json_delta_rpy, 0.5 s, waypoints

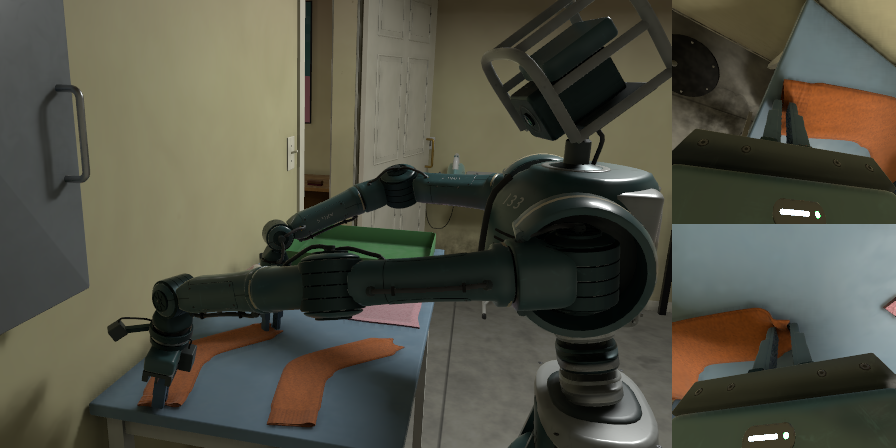R 602 -187 14, 6 8 -100, -64 -76 -10, 18. L 682 158 16, 25 -8 -97, 21 -97 13, 8. Base. Camera 189 956 561, 22 -94 -25, -97 -23 2

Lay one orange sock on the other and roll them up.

{"right": {"position": {"x": 7.5, "y": 9.5, "z": -4.3}, "rotation": {"roll": 0.4, "pitch": -0.5, "yaw": 0.4}, "grip": 0.01}, "left": {"position": {"x": 2.5, "y": -7.7, "z": -3.9}, "rotation": {"roll": -0.5, "pitch": 0.1, "yaw": 0.0}, "grip": 0.03}, "base": {"forward": 0.1, "left": 0.0, "turn_left": 0.0}}
